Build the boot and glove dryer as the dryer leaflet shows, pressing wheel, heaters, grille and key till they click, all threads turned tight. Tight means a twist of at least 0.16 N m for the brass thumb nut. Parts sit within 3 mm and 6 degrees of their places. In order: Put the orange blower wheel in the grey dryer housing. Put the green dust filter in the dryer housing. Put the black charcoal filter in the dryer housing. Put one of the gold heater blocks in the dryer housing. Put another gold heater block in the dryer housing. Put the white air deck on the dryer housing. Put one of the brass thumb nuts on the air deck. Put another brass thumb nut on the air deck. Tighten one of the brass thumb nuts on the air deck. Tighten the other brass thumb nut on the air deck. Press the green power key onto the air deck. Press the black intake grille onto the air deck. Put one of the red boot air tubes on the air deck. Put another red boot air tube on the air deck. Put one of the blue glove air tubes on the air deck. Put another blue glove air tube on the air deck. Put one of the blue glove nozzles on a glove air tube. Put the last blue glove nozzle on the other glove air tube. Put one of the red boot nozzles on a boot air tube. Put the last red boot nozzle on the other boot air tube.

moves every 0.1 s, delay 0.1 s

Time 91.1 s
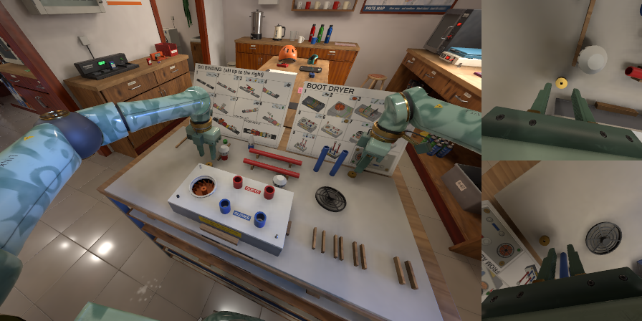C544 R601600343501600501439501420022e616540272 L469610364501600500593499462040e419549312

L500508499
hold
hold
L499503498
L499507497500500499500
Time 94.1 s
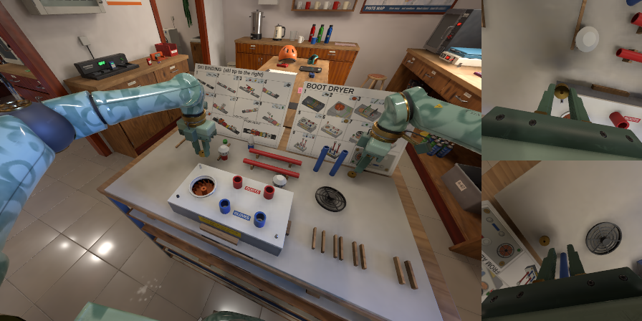C544 R601600343501600500440501420022e616540272 L467595352502600501593499462027e408539308

L497498477
L498506488
L499508495
hold
hold
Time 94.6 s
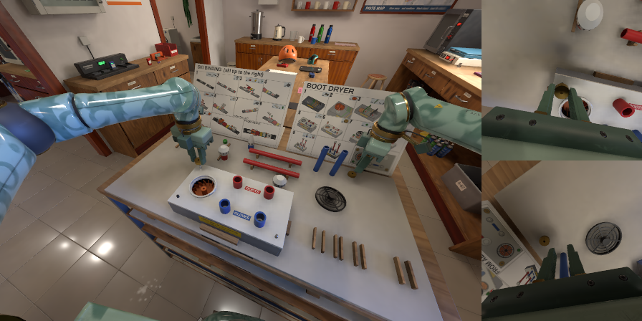C544 R601600343501600500439501420022e616540272 L466596346501600500593499462027e404539306

hold
L500501499
L500503499
L500504499
L501505499
L501505499501500500500
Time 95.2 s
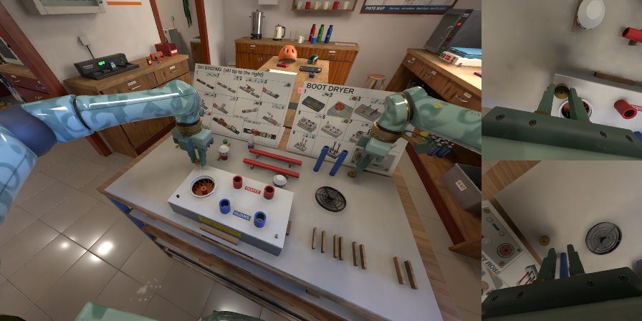C544 R601600343501600501439501420022e616540272 L466598345501600500593499462027e404541306

L500505499
L499505499
L500505499
L500505500
L500505500
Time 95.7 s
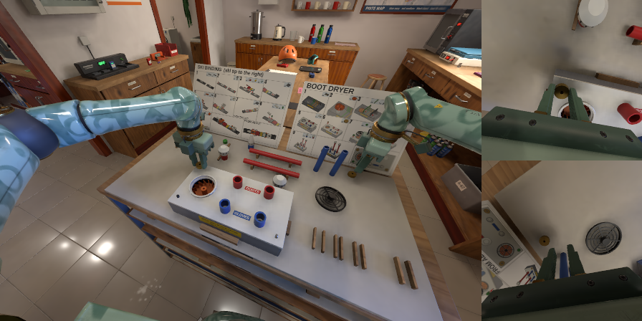C544 R601600343501600501439501420022e616540272 L466601345501600501593499462027e404542306

hold
hold
hold
R503503504500500501518
R507507509
R512513514500500500500
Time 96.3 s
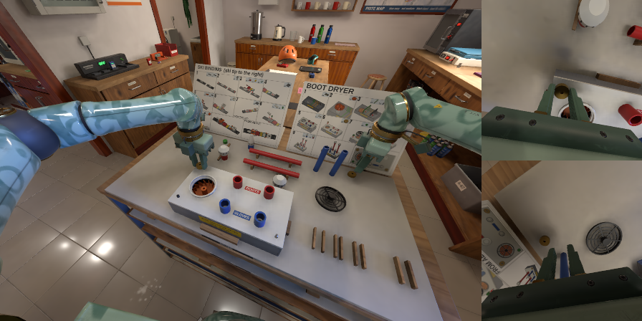C544 R602601344500600500439500420041e615541273 L466601346501600501593499462027e404542306

R514516517
R514518516
R512517514
R507515509
R502512504
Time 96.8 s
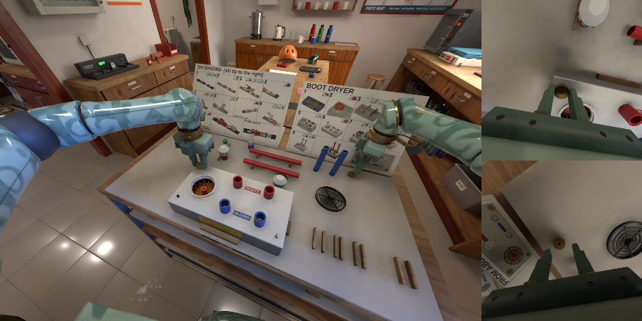C544 R608611352500600500440500420040e606547280 L466601345501600501593499462027e404542306

R501506500
hold
hold
hold
R500504500
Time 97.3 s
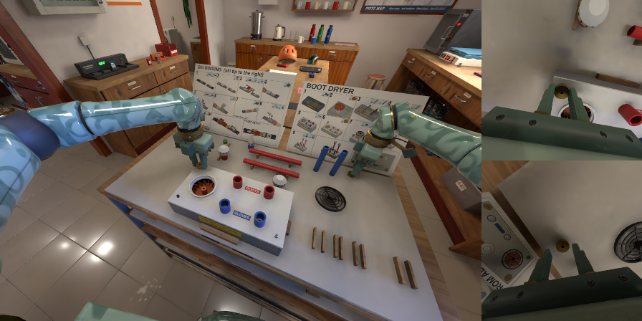C544 R609613353500600500440501420040e605548281 L466601345501600501593499462027e404542306

R499509499
R499511499
R500510499500500499500
R500509499
R500507500
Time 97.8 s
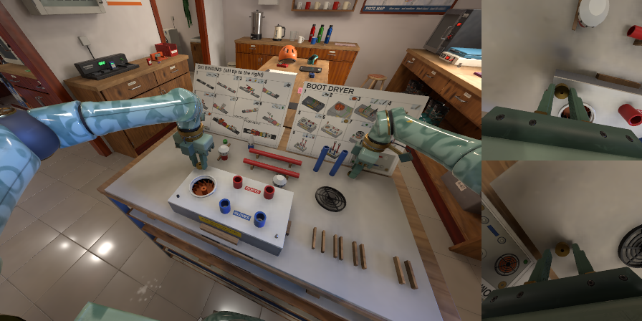C544 R609618352501600500440501420040e605551281 L466601345501600501593499462027e404542306

R500504500
hold
hold
hold
R500500500500500500460
hold
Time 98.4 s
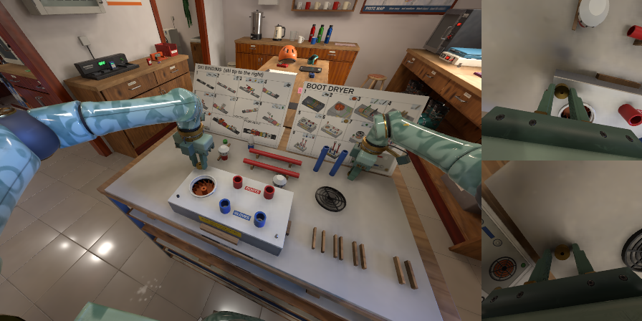C544 R609619352501600500440501420040e605551281 L466601345501600501593499462027e404542306

hold
hold
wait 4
R499496500
R499489499
R497485493500498500500
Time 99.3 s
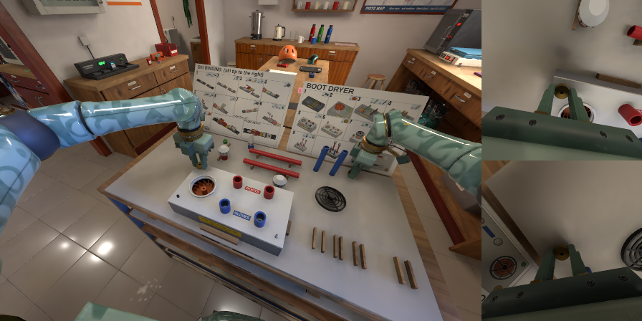C544 R608617352501600501440501420027e605550280 L466601345501600501592499462027e404542306

R491485482500496500500
R485487470500494500500
R481488461500492501500
R478489456499491501500
R477490455499490501500e523497472
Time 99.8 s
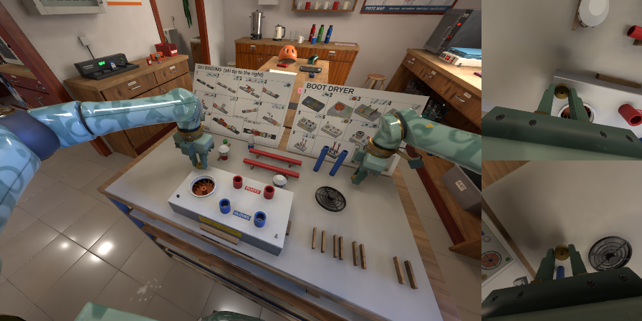C544 R600611335502600502450502413027e621545266 L466601346501600501593499462027e404542306

R475491456499490501500
R473491458499490500500
R469490461499490500500
R466490463499490501500
R464490466499490501500
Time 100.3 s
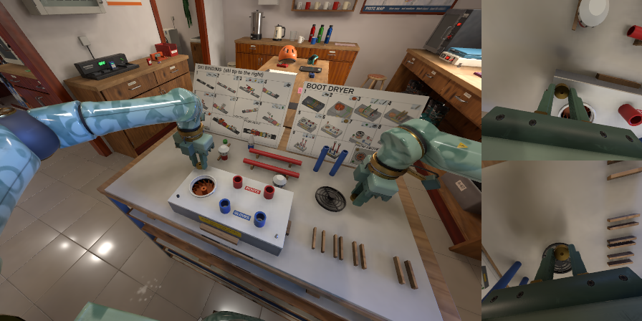C544 R584606313501600502468502405027e628543255 L466601345501600501593499462027e404542306

R461490469499489500500
R459490471499489500500
R457490474499490501500
R455490477499490501500
R454490481499489500500
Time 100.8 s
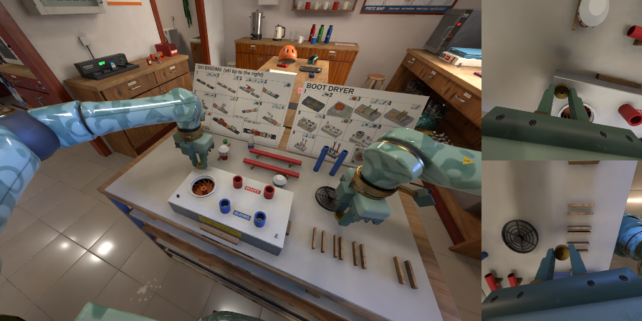C544 R561600298501600501487501401027e624541262 L466601346501600501593499462027e404542306

R453491485500490500500
R451491489500490501500
R451491491500490501500
R452491491499491501500
R456493492499492501500
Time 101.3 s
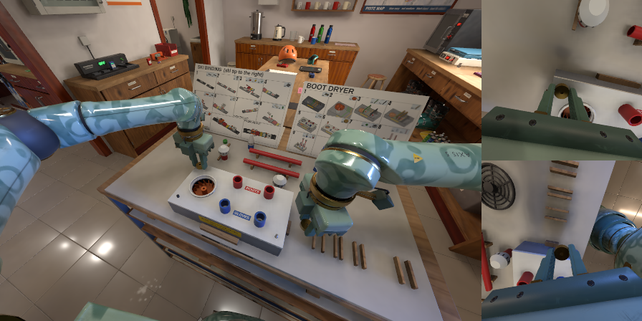C544 R534595291501600501506501400027e606540280 L466601345501600501593499462027e404542306

R464497493500493501500
R475502495500495501500
R487506497
R495507499500499500500
hold
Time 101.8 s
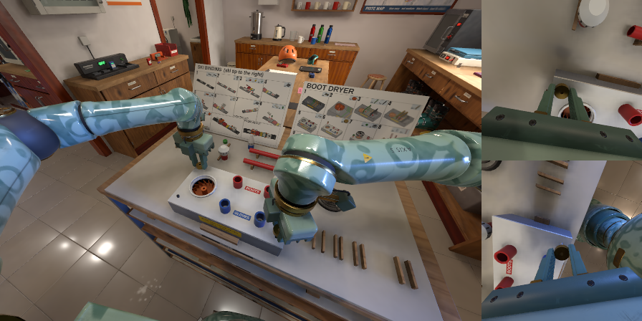C544 R522597288500600500514500401027e595541287 L466601345501600501593499462027e404542306

hold
hold
R500501500
R500503500501500500500
R500505501
R501505501
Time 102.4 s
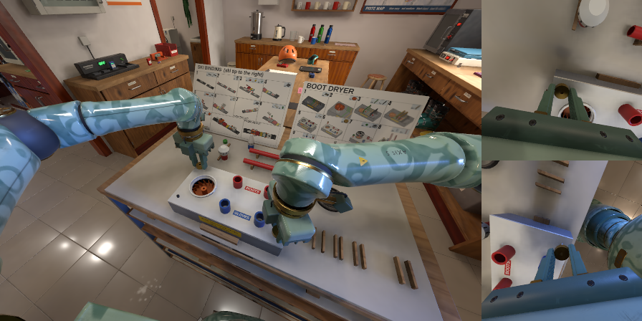C544 R522598289500600501514501401027e595542287 L466601345501600501593499462027e404542306

R501505500
R500505500
R500505500
R500505500
R500507501
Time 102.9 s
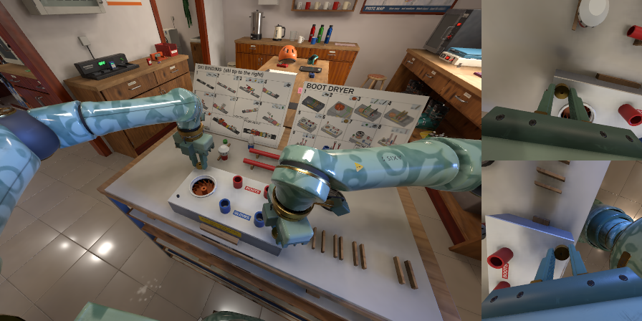C544 R523601289500600501514501401027e595543287 L466601346501600501593499462027e404543306

R500506501
hold
hold
R500502501501513500504 L500502499500512500504
R500502501501527500500 L500502499500526501500
